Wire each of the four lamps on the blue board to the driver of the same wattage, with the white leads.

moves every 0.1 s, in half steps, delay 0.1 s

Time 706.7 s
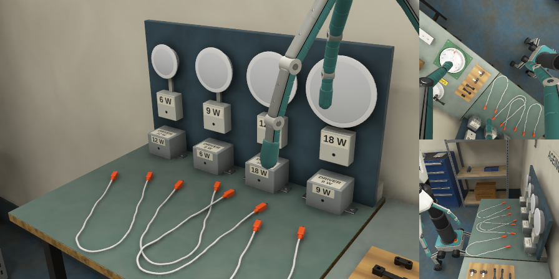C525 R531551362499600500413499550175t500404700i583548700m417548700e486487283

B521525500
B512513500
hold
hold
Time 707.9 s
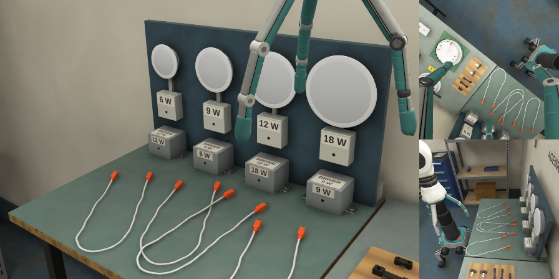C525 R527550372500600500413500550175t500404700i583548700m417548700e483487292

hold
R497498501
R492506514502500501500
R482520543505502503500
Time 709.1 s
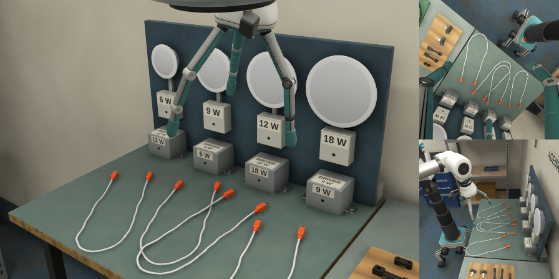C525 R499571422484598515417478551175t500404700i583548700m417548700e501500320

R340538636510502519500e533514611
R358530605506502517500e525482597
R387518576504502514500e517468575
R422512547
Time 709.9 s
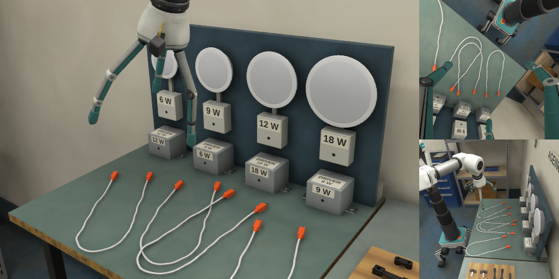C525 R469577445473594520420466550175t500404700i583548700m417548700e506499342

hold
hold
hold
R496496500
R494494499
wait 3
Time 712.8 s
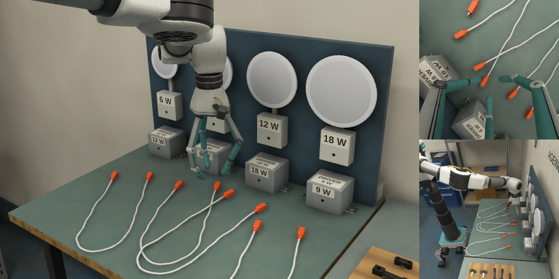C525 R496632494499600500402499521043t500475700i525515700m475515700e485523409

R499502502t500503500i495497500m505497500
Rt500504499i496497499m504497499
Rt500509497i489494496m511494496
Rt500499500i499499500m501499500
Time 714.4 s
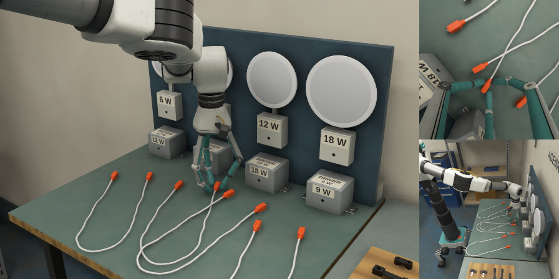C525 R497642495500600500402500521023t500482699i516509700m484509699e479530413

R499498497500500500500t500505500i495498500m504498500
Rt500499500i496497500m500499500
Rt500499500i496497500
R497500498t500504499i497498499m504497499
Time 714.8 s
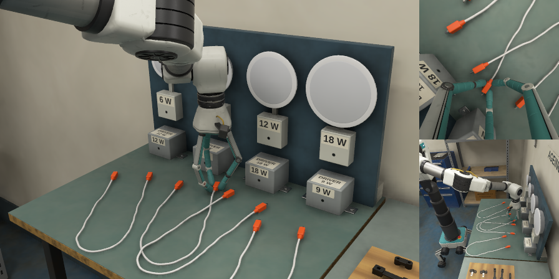C525 R497642495500600500402500522016t500485700i510506700m487508700e479530413

Rt500508498i497498498m506497498
hold
R497500498508500498500t500505498i497497498m504497498e514494483
R497500494525500493500i497496499m502496499
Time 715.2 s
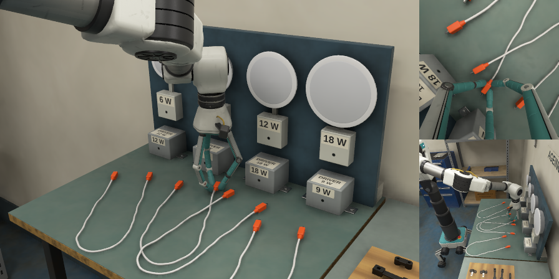C525 R497642495500600500402500522012t500487699i509507699m489508699e480530412

R495500488538500490500
R496500484547500490500
R494502483552500491500
R493504484552500491500t500505499i499495500
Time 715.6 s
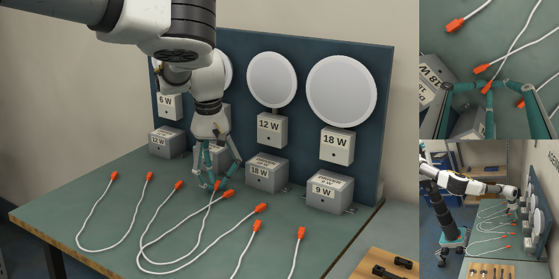C525 R498642495506598519402501522012t500487699i508507698m489507699e491529396

R490506485553498489500
R489506487553498489500
R490508490554498490500i501495500
R490508490554498490500
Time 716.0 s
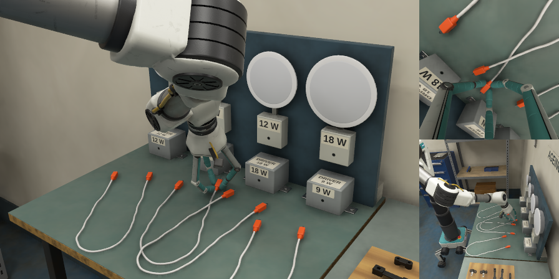C525 R498642494511588545403501522010t500486700i506506698m489506699e495535379

R492506491546498492500
R492504491i503497501m501497499
hold
hold
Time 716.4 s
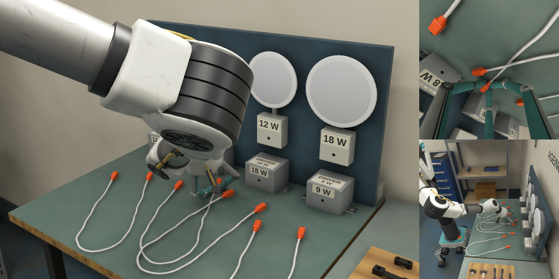C525 R497642494514576564402500522009t500485700i504504697m489506699e493545367

hold
hold
hold
hold
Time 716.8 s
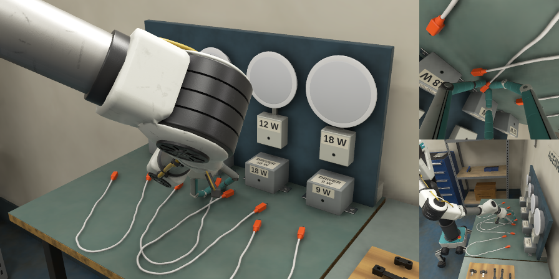C525 R497642494514575565402500521009t500485700i504504697m489505699e493545367

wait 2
R496488500t500510496i504497501m503496498
R495474501500502500500t500516494i498493499m511491495
R486462508495508501500t500522491i489487494m518486491
R477456516488516505500t500522491i486484492m517484491
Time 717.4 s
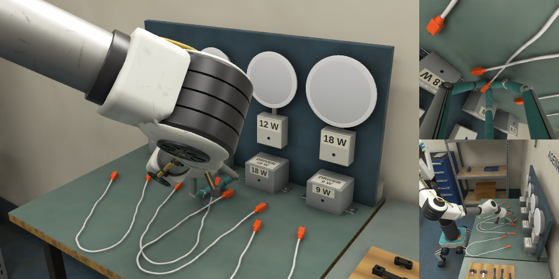C525 R497640494514575565402500522008t500487699i506505698m492506698e494544367

R463466525481524510500m515484492
R453476529475530511500t500515495i495489497m507489496
R447486532472532512500i496489497
R447488532472532512500
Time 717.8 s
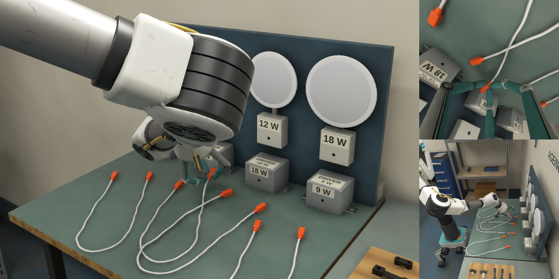C525 R492636498518582555406498535007t500487699i505505698m493505698e493541377

R447490532471534513500t500518494m506488496
R451492532471534513500e466488598
R459496539472530512500t500517494i496488497
R470500543476526509500i497488497
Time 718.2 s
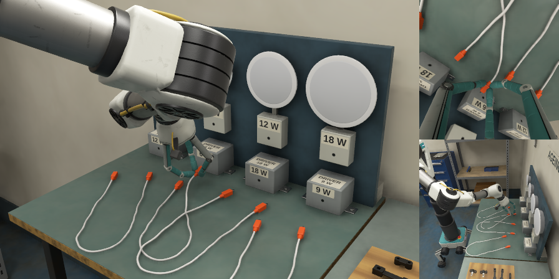C525 R484636502520590538414498552007t500487699i505505698m493505698e488540392

R488504541483518506500
R502506536
R508506523m505488497
hold
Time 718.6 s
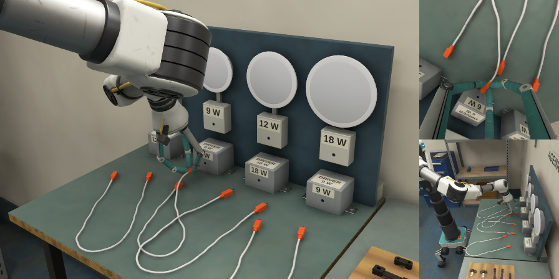C525 R482637507520594527420500560007t500486699i506504698m493505698e483539401

hold
hold
hold
R501498503504498498500
R504500505505494496500
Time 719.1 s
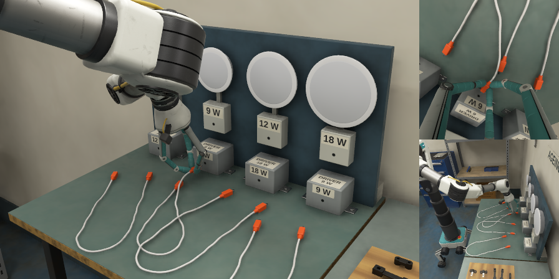C525 R483637509520594527420500560007t500486699i506504698m492505698e482540403

R508500507508492493500
R508500507508492493500
R507500508507494495500
R505498507
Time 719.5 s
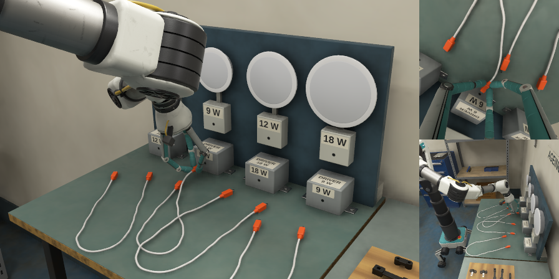C525 R485638510522592532418500557007t500486699i506504698m492505698e482540402

R503498506
R501496505
R501496505
R503494506
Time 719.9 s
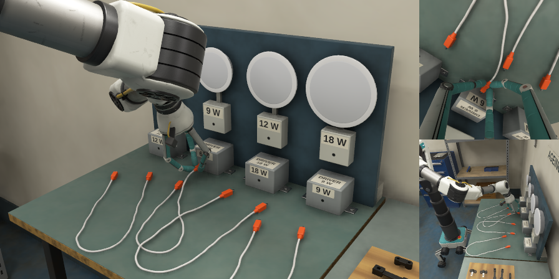C525 R486638511522592533417500556007t500486699i506504698m493505698e482541402

Rt500519493i494487496m507486495
Rt500521492i492485494m509484494
Rt500523491i490483493m510483493
hold
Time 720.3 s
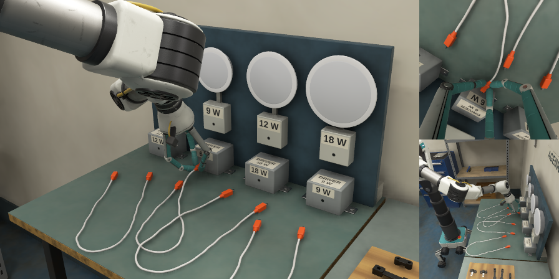C525 R486638512522592533417500556007t500486699i506504698m493505698e482540402

Rm509483493
Ri491484494
Rt500537482i478477486m521476486
Rt500546475i467471477m532470477
R502494504t500546474i467470476m532469476
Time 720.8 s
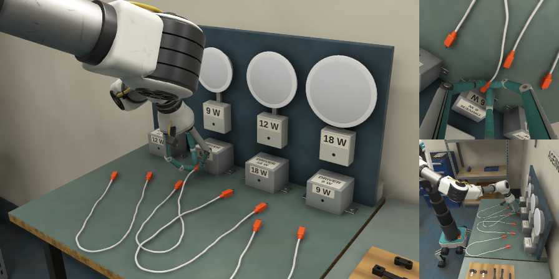C525 R486638512522592533417500556005t500488698i505505698m494505698e482540402

R503494506t500541479
R507492508i469468477
R507492511
R509490512
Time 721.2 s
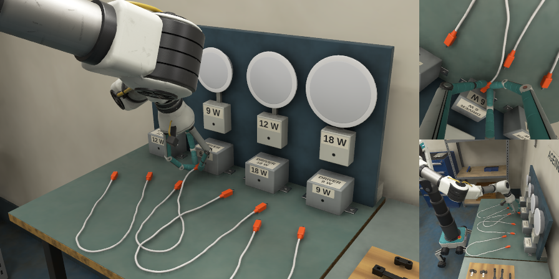C525 R486638512522592533417500556005t500488698i505505697m495505698e481540403

R510490515
R512490516i470468477m529468477
hold
R505494507
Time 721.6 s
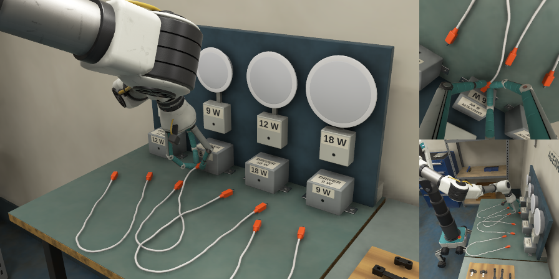C525 R487637513522592532417500556004t500487698i505504697m496505697e481540404

R500492500i470469478m527468478
R498494496
R495496493
R495496493
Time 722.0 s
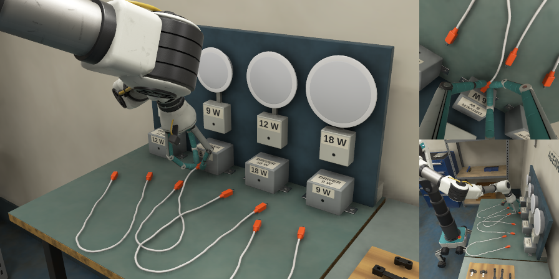C525 R487637513522592533417500556004t500487698i505504697m495505697e481540403

Ri472469479m527467478
R494496494
hold
Rt500542479i473469479m526467479
hold
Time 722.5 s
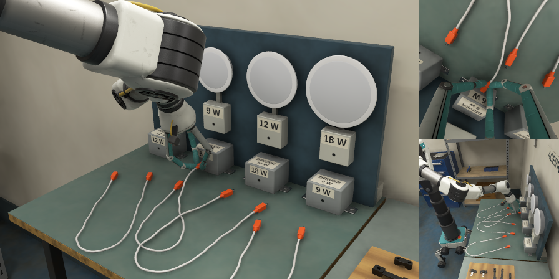C525 R487637513522592533417500556004t500487698i504503697m495505697e482540403

R497496498
hold
Ri474468480m525467479
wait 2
R498496499
hold
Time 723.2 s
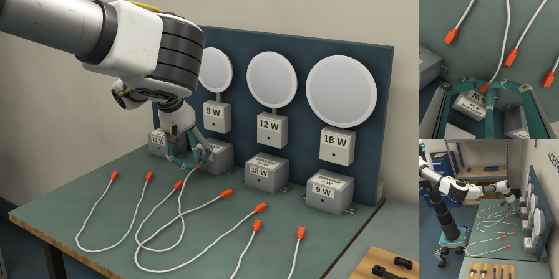C525 R487637513522592533417500556004t500487698i504503697m495504697e481540403

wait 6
R496498495505500496500t500525490i483485491m517484490
R493498492509500492500t500502499i498498499m501498499
R493498489513500489500t500499500i501500500m499500500
R491498488514500487500t500498500m499500500
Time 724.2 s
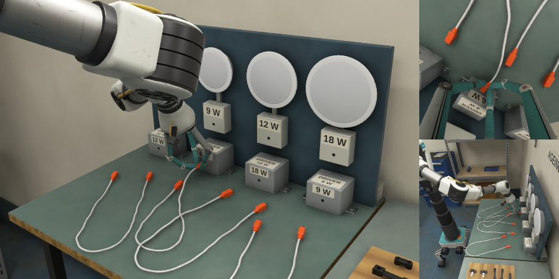C525 R487637513524590536417500556007t500485698i505504698m493506698e482542401

R488496489514500487500t500499500i502500500m499500500
R486494488513500489500t500498500i503500500m498500500
R486486485512500491500t500494500i510505501m491504500
R485474482t500494501i510505502m491504501
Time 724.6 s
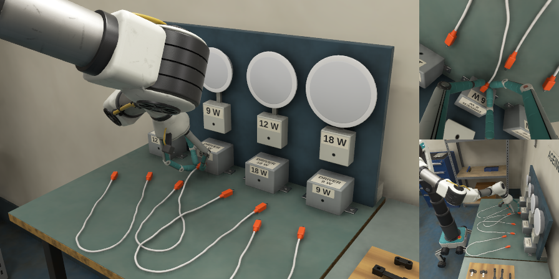C525 R486637512529586541417501556011t500483698i507504697m492506698e483544397

R481458477t500497501i508504501
R482448471500502500500t500501501i502501501m499500501
R496448463491506508500t500504500
R513454457481512517500t500507498i490494497m509494497
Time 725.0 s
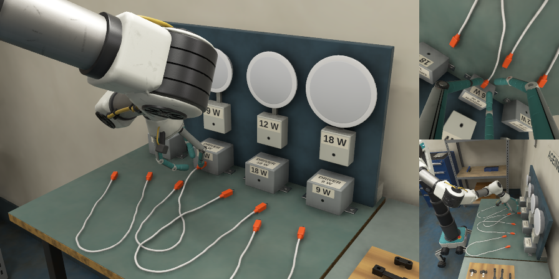C525 R483631508531584544417501556027t500479699i516510699m484510699e487542392

R534466457474516524500t500502500i499500500m500499500
R544476461470520529500i502501501m498501501e519452511
R548484461469520530500e514454520
R548486465469520530500
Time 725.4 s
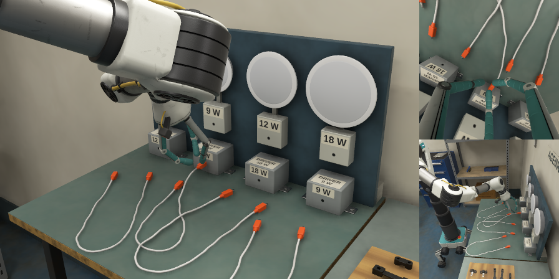C525 R489627500523593529423499564022t500482699i515509699m485508699e490535392

R549488464467520529500
R549492464467520529500
R549508464470518529500
R549526464474516524500
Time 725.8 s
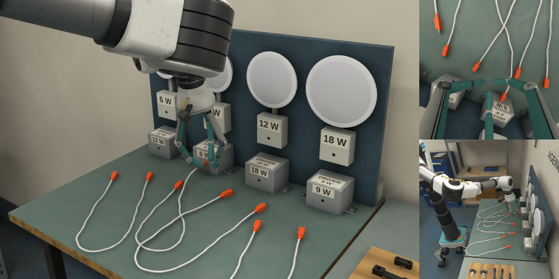C525 R496626493510599510431499572023t500481699i515509700m484509700e490531397

R536540470483510518500
R523540476491506508500
R510528487
hold
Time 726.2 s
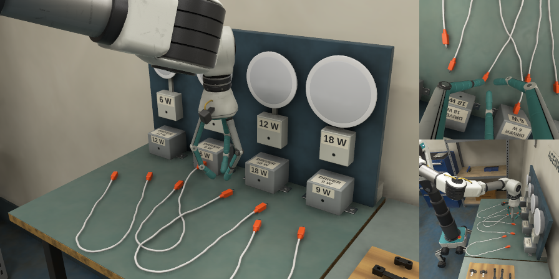C525 R502631488500600501435500576023t500481699i515509700m484509700e488532400

hold
R498500499
hold
hold
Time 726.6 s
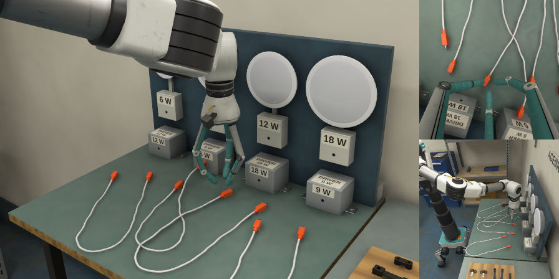C525 R502633488500600500435500576023t500481699i515509700m484509700e487533400

R498508496
R498520496500502500500
R498532496
R499540497500504500500
